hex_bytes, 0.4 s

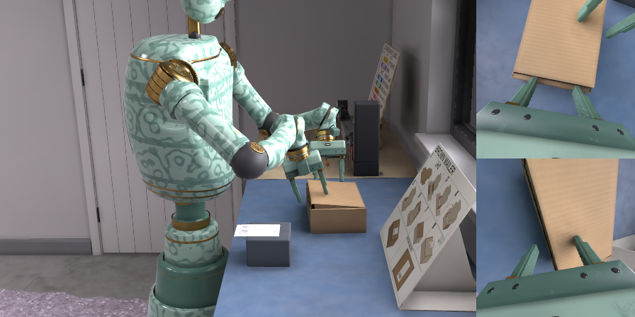R 192 616 1717, 28 96 -1, 96 -28 -5, 70. L 261 619 1860, -2 87 -50, -100 1 6, 70. Base. Camera 702, -1 28 96, 100 4 0

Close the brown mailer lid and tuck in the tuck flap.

7FF7BD8A08208028005DD8008008008008008005D2800800800
